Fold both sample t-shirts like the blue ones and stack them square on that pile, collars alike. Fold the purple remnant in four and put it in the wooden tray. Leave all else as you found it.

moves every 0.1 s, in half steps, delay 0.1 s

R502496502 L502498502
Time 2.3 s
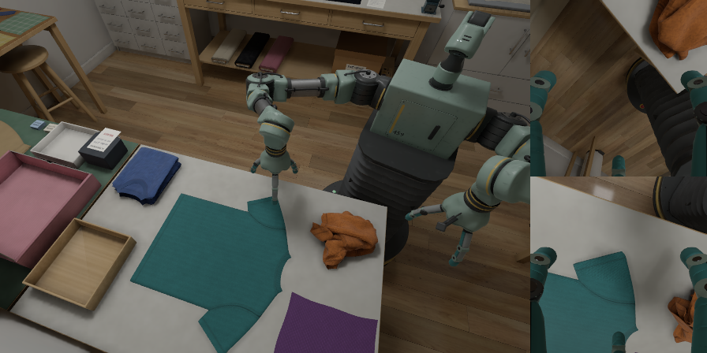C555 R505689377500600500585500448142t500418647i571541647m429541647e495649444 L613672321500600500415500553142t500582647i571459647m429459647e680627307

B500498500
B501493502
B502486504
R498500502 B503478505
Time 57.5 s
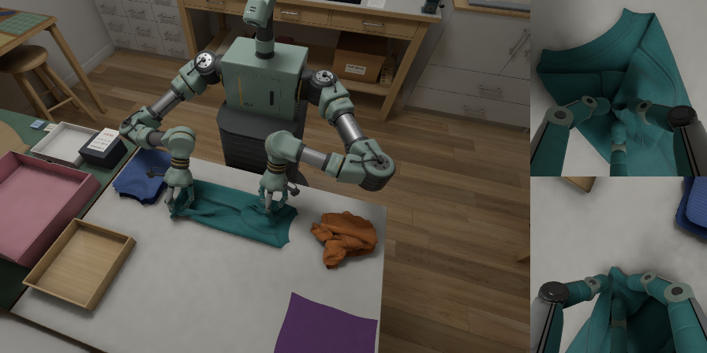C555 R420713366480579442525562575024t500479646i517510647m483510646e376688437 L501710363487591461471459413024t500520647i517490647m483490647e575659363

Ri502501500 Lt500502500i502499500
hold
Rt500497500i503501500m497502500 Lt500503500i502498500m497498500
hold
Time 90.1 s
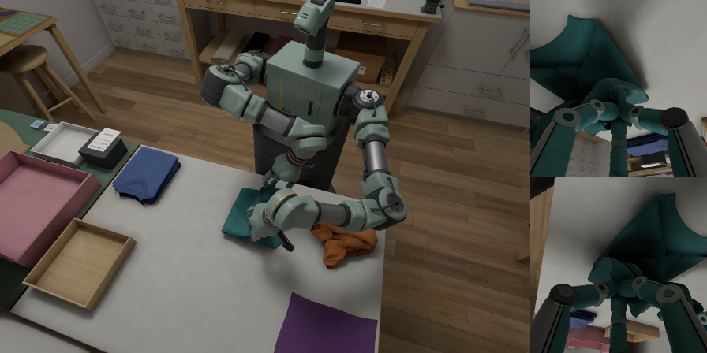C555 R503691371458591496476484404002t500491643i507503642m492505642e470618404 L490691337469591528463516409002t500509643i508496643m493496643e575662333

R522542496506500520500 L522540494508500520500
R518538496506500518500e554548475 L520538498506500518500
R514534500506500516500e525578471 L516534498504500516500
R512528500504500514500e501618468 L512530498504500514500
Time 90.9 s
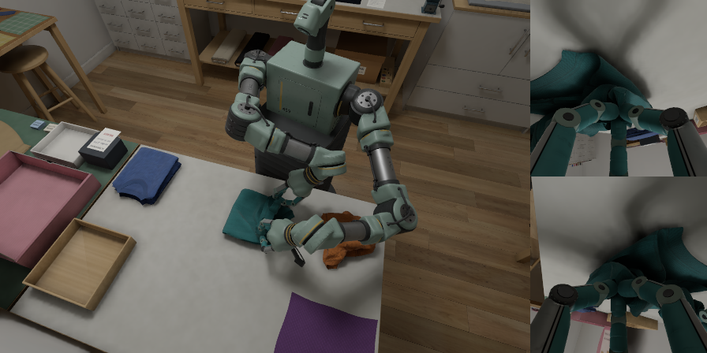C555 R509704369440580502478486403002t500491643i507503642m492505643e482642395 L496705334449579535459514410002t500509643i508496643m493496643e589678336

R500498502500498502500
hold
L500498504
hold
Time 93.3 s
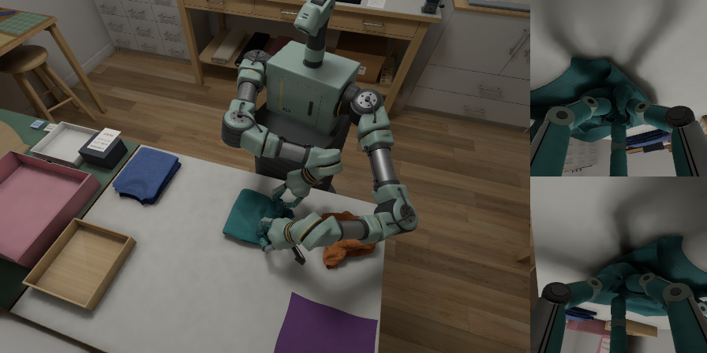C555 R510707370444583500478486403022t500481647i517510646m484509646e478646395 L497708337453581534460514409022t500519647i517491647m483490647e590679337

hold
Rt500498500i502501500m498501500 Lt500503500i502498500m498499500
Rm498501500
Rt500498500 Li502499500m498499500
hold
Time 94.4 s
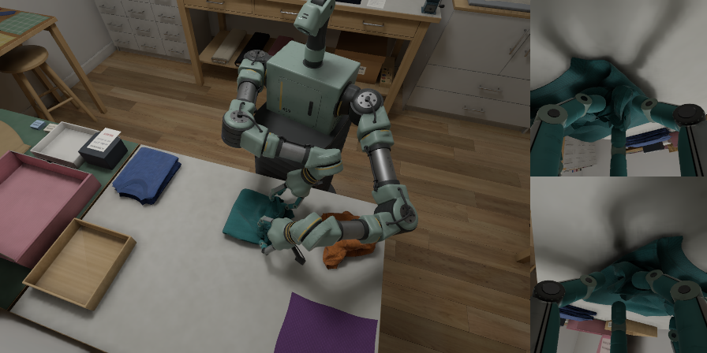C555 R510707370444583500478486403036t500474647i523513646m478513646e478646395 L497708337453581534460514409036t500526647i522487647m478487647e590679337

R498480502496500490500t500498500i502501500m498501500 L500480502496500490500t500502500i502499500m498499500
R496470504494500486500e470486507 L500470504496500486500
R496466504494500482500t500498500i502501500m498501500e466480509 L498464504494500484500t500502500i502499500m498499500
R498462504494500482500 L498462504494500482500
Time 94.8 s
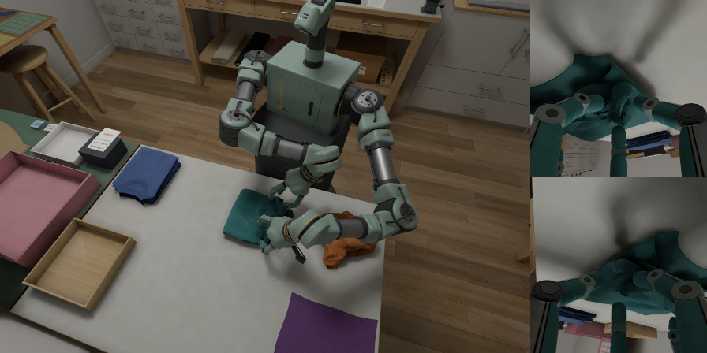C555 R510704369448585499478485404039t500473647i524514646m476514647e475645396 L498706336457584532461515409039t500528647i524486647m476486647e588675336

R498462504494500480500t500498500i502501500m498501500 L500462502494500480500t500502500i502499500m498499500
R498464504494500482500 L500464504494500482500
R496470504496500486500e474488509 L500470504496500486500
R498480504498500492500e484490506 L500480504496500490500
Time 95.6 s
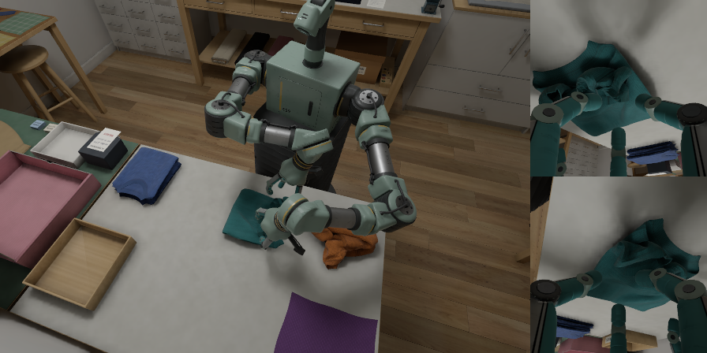C555 R509696370461592494475484404044t500470647i526515646m474515647e467639398 L498698336471592528463516408044t500530647i526485647m474485647e581664333

hold
hold
R498498504 L498498504
L496498504
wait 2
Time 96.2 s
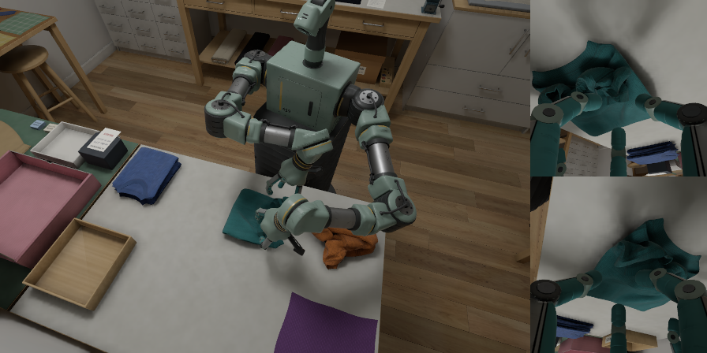C555 R509696370461592494475484404044t500470647i526515646m474515647e467639399 L498698336471591528463516408044t500530647i526485647m474485647e581664333

L500496504
R500498504 L500496504
hold
R494498504498500498500t500499500 L494498504
R484500506498500494500 L484498508498500496500
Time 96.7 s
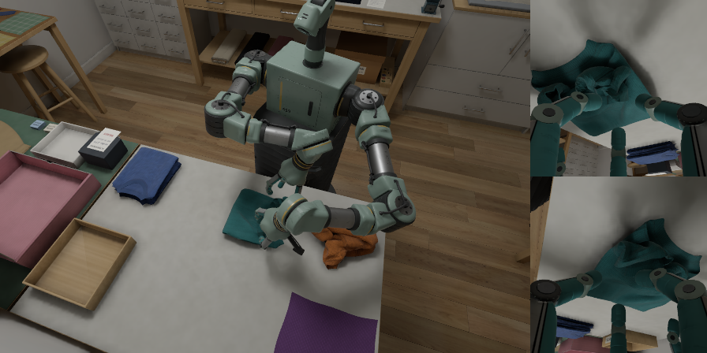C555 R509696370461592494475484404044t500470647i526515646m474515647e467639399 L497698337471591528463516408044t500530647i526485647m474485647e581664333

R470500511496500490500t500499500i501501500m499501500e452506515 L472498513498500492500t500501500i501499500m499500500
R460502515496500488500e440502521 L464498515496500488500
R454500515496500486500t500499500i501501500m499501500e434506525 L458500517496500486500t500502500i502499500m498499500
R452502517496500484500t500499500 L454502519494500484500m499499500
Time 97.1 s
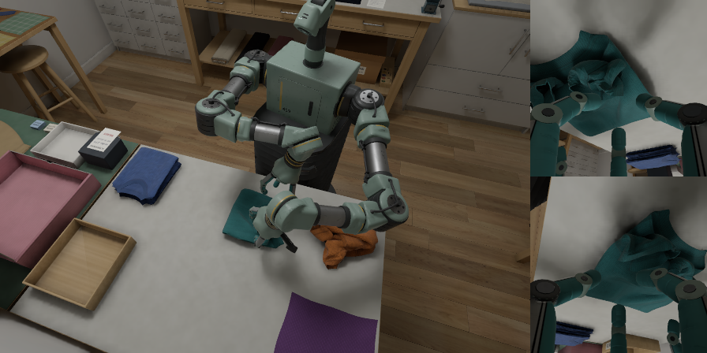C555 R504697371467594492474483405046t500469647i527516646m473516647e460640401 L493698338475593526464516408046t500531647i527484647m473485647e575663333

R448502517494500484500t500498500i502501500m498501500 L452500519494500482500t500502500m498499500
R444502517494500484500 L448500519494500482500
R442502519494500482500t500498500m498501500 L446500521494500482500t500502500i501499500
R442502519494500482500e425552546 L446502521494500482500t500501500m499499500
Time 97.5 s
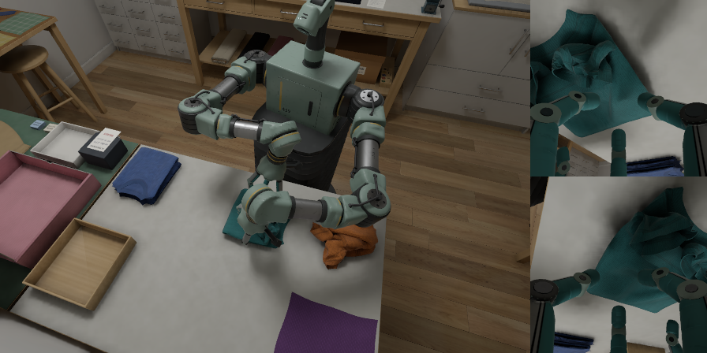C555 R495698373476597489473483405050t500467647i529517646m471517647e447643406 L484699341485596523465517408050t500533647i528484647m471484647e563658335

R444504519494500482500t500498500i501501500m499501500 L448500521492500482500t500502500i502499500m499499500
R446504517494500482500 L450500521494500482500t500501500m499499500
R448504515496500484500i502501500m499501500 L452500521494500484500t500501500i502499500m498499500
R450502515496500486500t500499500 L454502519494500486500t500501500
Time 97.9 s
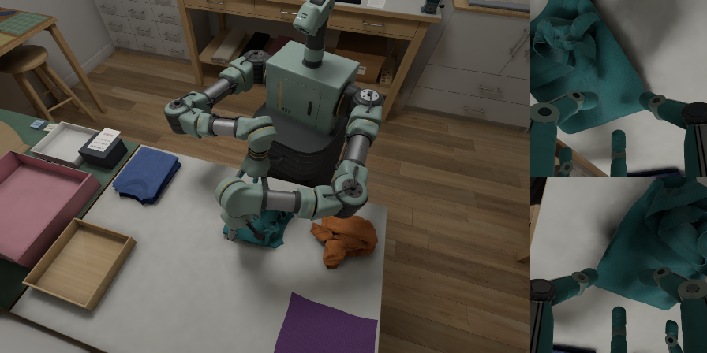C555 R486699376488598485471482406053t500465647i530517646m470517647e433652415 L475700344496598520467518407053t500535647i530483647m470483647e548653339

R456502515496500488500m499500500 L460502517494500488500
R464502513496502488500m499500500e461544543 L466500513496500488500
R474500509e477536528 L476498510
R486498506498500496500e490524514 L488498506498500496500
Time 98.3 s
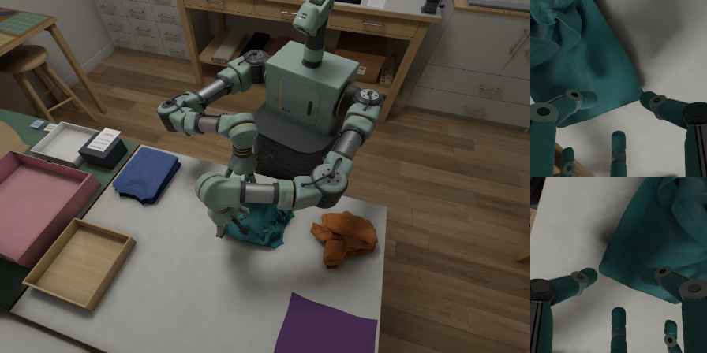C555 R478700378496598483469482407055t500464647i531518647m469518647e424658424 L468700346504598517469517407055t500536647i531482647m469482647e537650345

R496496502e496510506
hold
hold
L502498502
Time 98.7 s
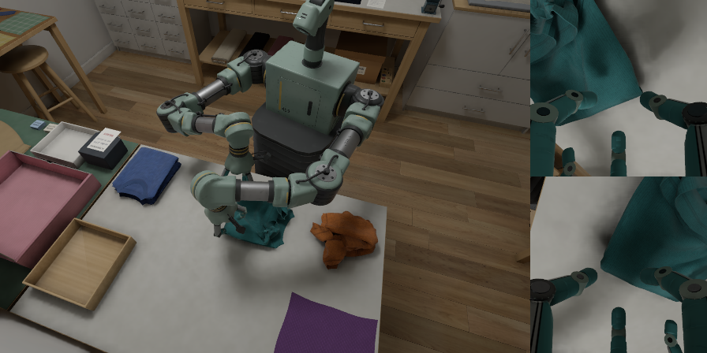C555 R477699378496598482469482407055t500464647i531518647m469518647e423661426 L467700347505599516469517406055t500536647i531482647m469482647e534649346

hold
hold
R506496500 L504498502
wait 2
R502498500
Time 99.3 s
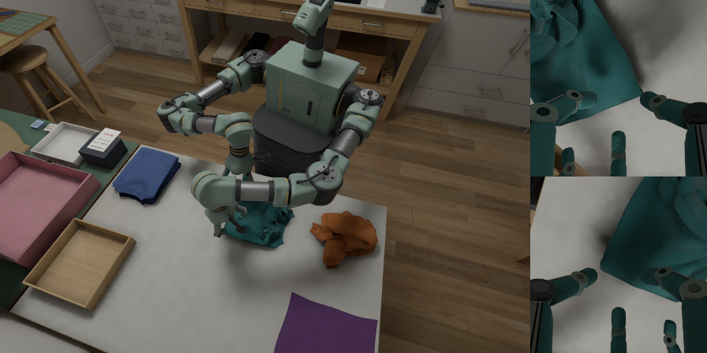C555 R477699378496598482469482407055t500464647i531518647m469518647e423660425 L467700347505599516469517407055t500536647i531482647m469482647e534649346

hold
hold
R498498504500496496500 L498498502500504496500
R496498504498490494500t500501500i499500500 L494496502498510494500t500499500i499500500m501500500
R492498506498486492500 L490498502496516492500
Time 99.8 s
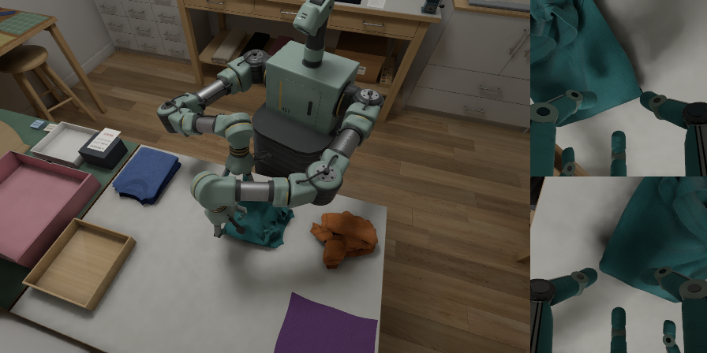C555 R477700378498598483470483406055t500464647i531518647m469518647e423661425 L467700346507598516468518407055t500536647i531482647m469482647e534649346

R492498506496484490500m501499500 L488498504496518490500i499501500m501501500
R492500506496482488500i499499500 L488500504496522490500
R492502504496478488500t500501500 L488500502494524488500t500499500i499501500m501501500
R492504504496476488500i499499500m501499500 L488500502494526488500
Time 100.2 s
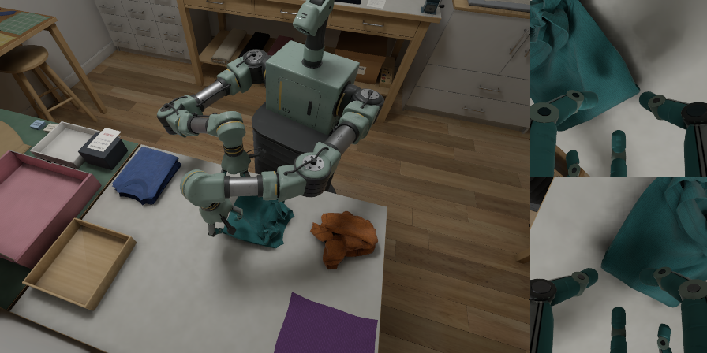C555 R476700379506598481479482404053t500465647i530517646m470517647e421666429 L465701347514598513458518411053t500535647i530483647m470483647e527646351

R494506504496476488500m501500500 L490504502494526486500i499501500m501501500
R494508504496476486500t500504499i495497499m505497499e498560524 L492504502494528486500t500496499i494503498m506503498
R496508504496476486500t500501500i500499500m501500500e502560522 L494506502494528486500t500499500i499500500m501500500
R496510504496474486500t500504499i496497499m505497499 L494508502492528486500t500496499i496502499m505503499
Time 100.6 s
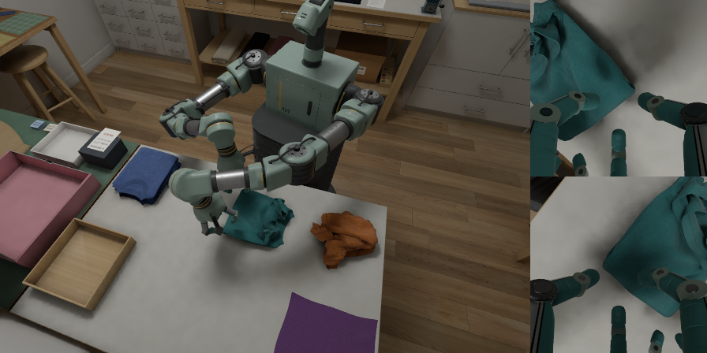C555 R474701379517596480492481402048t500468646i527516646m472516646e419674433 L463702346524597506445519418047t500532646i527485646m473484646e519644359

R498512502496474486500t500500501i500500501m501500500 L496510504492528486500t500501500i501500500m500500501
R500514502496474486500t500504499i495498499m505497499 L498512504494528486500t500497499i496503499m504503499
R500516502496476486500t500499500i501501500m499501500 L502512502494528486500t500500501i501499501m498499501
R502518502496482490500t500499500i501501500 L504516502496522488500t500500501m498499500
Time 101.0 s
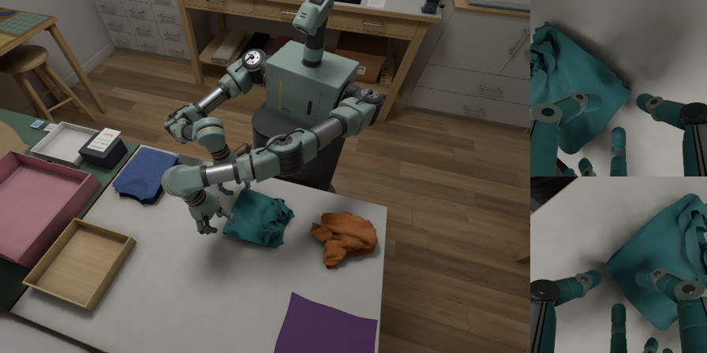C555 R474704380529594481506479403042t500470646i525514646m476514646e420684437 L461704346533594497434521428043t500530646i525486646m475486646e511644366

R504524500498490494500 L506520502496516492500
R506532500 L508532502498508496500
R508538498500498498500e520546506 L510540502
R506540498e522546506 L510544500
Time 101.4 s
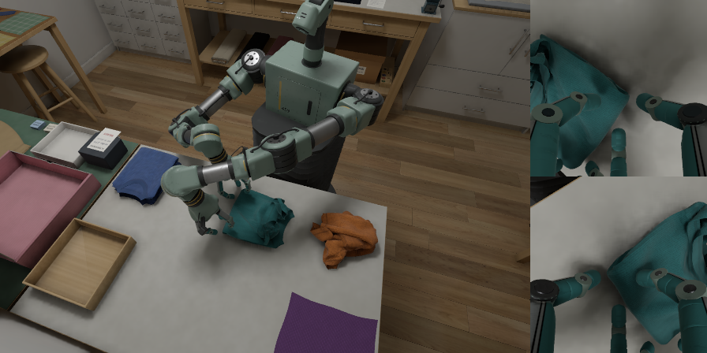C555 R474709380534592482511477403046t500469646i527515646m473516646e421690440 L462708346537593492428523434046t500531647i527484647m473484646e508646370

R506536498t500503500i498499500m502499500e520542506 L510540500t500497500i498501500m503501500
R506524500t500506498i493496498m507496498 L510526502t500494498i493504498m506503498
R508510500t500503500i498499500m502499500 L510512502t500497500i497502500m502501500
R508502500500500502500t500503499i497498499m503498499 L510502502t500496499i495503498m504502499
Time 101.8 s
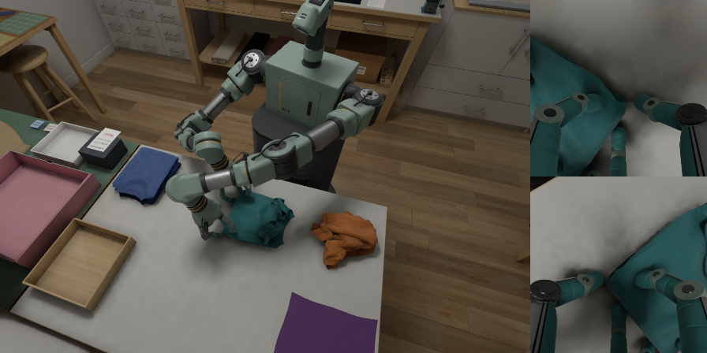C555 R475715379534592482512477403038t500473645i523514645m477514645e424697441 L462715346537592492428523434039t500527646i523486646m476486646e509651369

R508500498t500510497i487493495m512493495 L510500500t500490496i487508494m513508495
R508500498t500519492i476486487m524486487 L510500500t500480492i476514487m524514488
Rt500527486i468481478m532481478 L508500500t500479490i475514485m525515485
R506498500t500516492i480488487m519489488 L508498500t500479489i475515482m525514482
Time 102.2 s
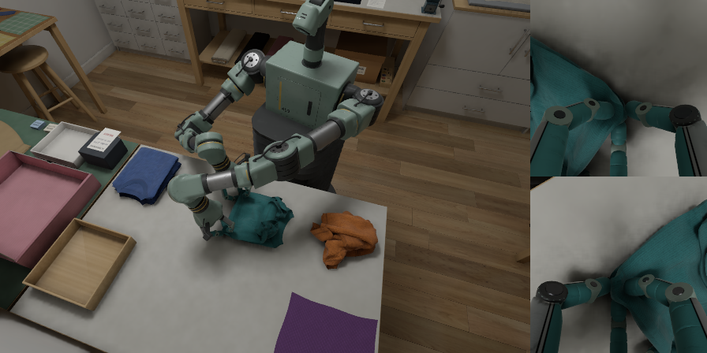C555 R476715379534592482512477403009t500486641i511506640m490505640e425697440 L463716346537593492428523434009t500514641i510494640m489494640e510651367

R506500502t500507498i489494495m510496496 L508498500t500483491
R508500500t500509497i485492493m513494494 L510498500t500484491i477514483m522511484
R508500500t500513494i481489488m518491489 L510500500t500483491i476515482
R508500500t500517491i477487484m522489485 L510500498t500483490m523511483
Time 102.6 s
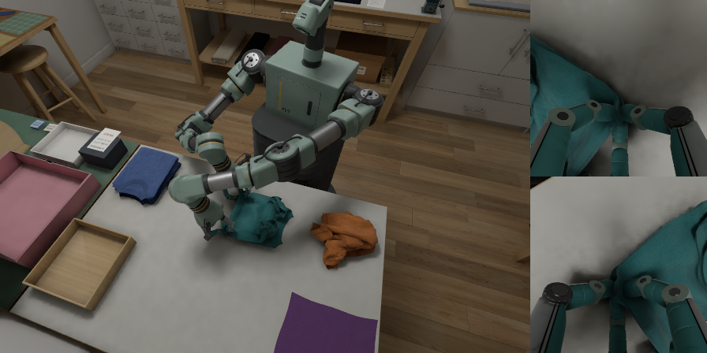C555 R476716379534592482512477403007t500488642i510506642m490504641e425698440 L464716346537593492428523434004t500510641i509494641m491497640e511651366

R508500500t500520488i474485480m525487481 L510500498t500482489i475516481m524512482
R508500500m525487481 L510500498i474516480
R508500500t500520487i473484479m525487480 Lt500481489
R508502500m526486480 L508502500t500481488m525512480
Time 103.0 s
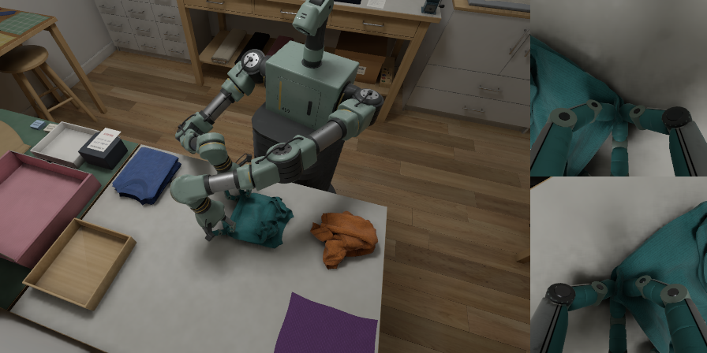C555 R477716379534592482512477403005t500489643i510506642m491504641e426698440 L465716345537593492428523434004t500510642i509493642m491497641e512651365

R508502500 L508502500i474517479
R508502500t500521487i473484478 L510502500t500480487i473517478
R508500498m526486479 L510502498m525513480
R508500500
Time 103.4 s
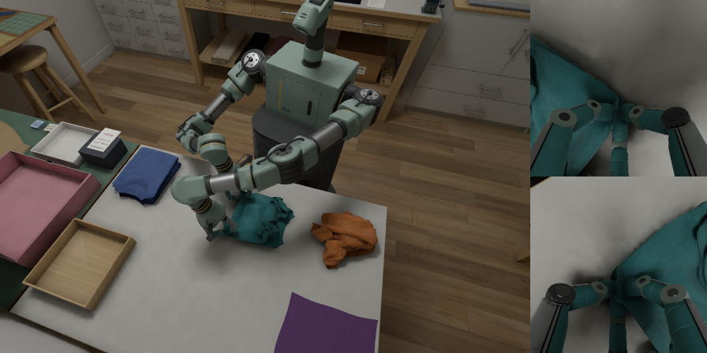C555 R478716378534592482512477403005t500489643i510506642m491504642e426698439 L465716345537593492428523434004t500510642i509493642m491497641e512651364

R506500500i472484478
hold
Rt500521486
Ri472483477
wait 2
R506490500500500502500 L506490500500500502500
R508480500500500506500 L508480498502500504500
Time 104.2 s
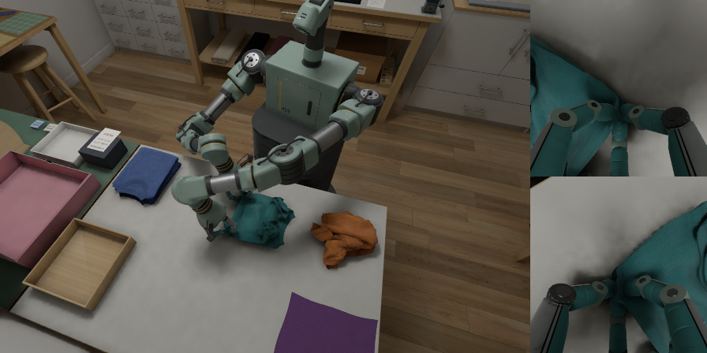C555 R478716378534592482512477403005t500489643i510506643m491504642e426698439 L466716345537593492428523434004t500509642i509493642m492496642e513651364

R510468500502500508500 L512468498504500508500
R512460500502500510500t500519488i474485480m524487481e495456472 L512460498506500510500
R512452500502502510500t500514492i480488487m518491488e495450470 L512452498506500510500m526513479
R512450500500502512500t500508496i487492493m512495494 L512448498506500510500
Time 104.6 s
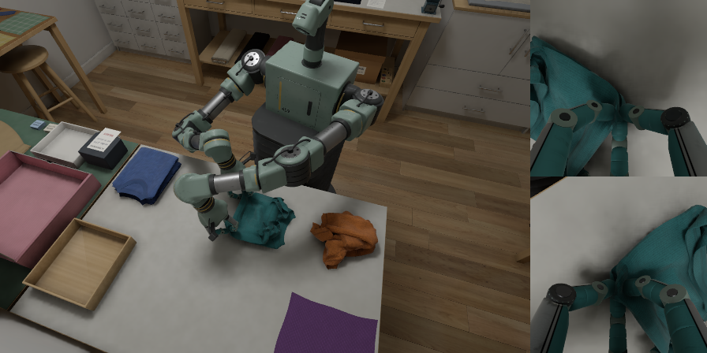C555 R480711378529594483513479403005t500489643i510506643m491504642e425692436 L467711344533594494427522435004t500509642i509493642m492497642e516647360

R512448500502502512500t500507497i489493494m510495495 L512448498506498510500
R512448502502500512500 L512448496506498510500e524480482
R512450500502500510500t500508496i488493493m511495494 L510450498506498510500
R512454500502500510500t500509496m512495494 L510454496504500510500
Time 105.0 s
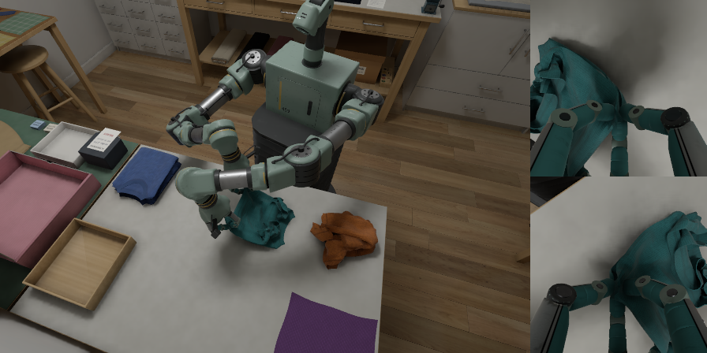C555 R481702378522596484513481403007t500488644i510506644m490504643e424681430 L468703344528596498427520435004t500509642i509493642m492497642e521642356

R510460500502500508500 L510458498504500508500
R508464502500500508500t500512494i484490490m516492491 L510464498504500506500
R506478502500500504500t500515492i480488487m519490487 L506476500
R504488502t500518489i477486483m522488483
